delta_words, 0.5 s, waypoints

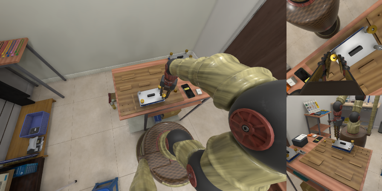R 152 649 358, 0 100 0, -94 0 34, 25. Camera 755, 0 88 47, 100 0 0

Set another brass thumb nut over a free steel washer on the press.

R right 0 cw 65 close 7
